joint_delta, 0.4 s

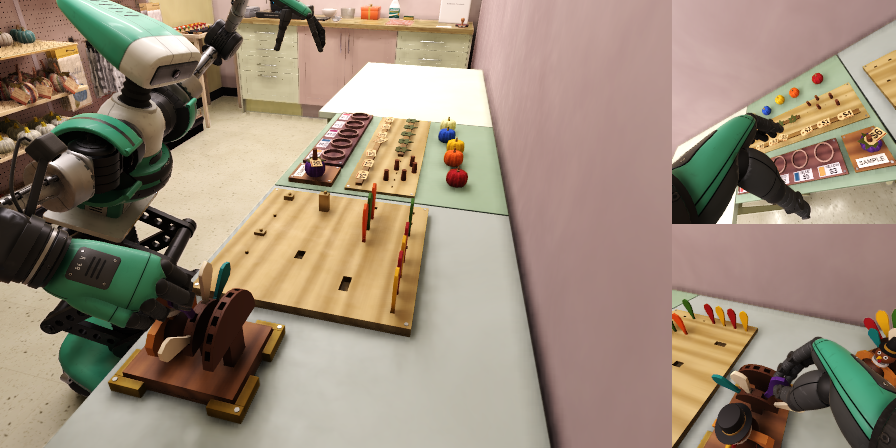R joints 98 102 -49 62 120 -87 -6, 415 -651 157, 19 51 -84, 96 -29 4, 1, tips 15 40 124, 23 57 125, 7 55 126, -10 43 56, -22 42 50. L joints 155 47 -82 91 95 -104 45, 520 196 312, 0 0 -100, -100 0 0, 96, tips 15 12 123, 21 -106 124, 4 -106 125, -13 -107 122, -28 -104 102. Torso joints 85. Base. Camera 602 -1051 502, 2 86 -52, 100 -1 2

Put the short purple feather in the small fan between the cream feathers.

R505497492492513499481499t502518493i499492497m499491496r500500500l500500500 B500500500
